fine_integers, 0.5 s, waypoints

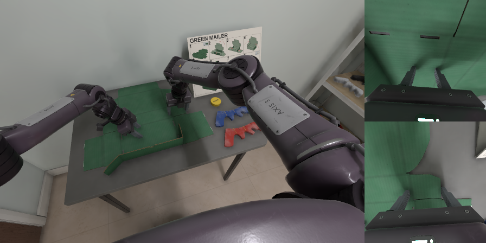R 657 -164 16, 8 4 -100, 1 -100 -4, 81. L 590 46 18, 0 -40 -92, 100 0 0, 49. Base. Head -17 53. Camera 124 -22 649, 58 -18 -80, -30 -96 0
65699,-16400,1555,-31020,-169,-1298,8143,58986,4639,1758,19938,19977,-4102,4900,0,0,0,-3009,9198

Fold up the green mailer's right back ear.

65608,-14361,6052,-29951,-278,-1210,8000,58641,4509,402,20006,20001,-4097,4987,0,0,0,-3005,9198
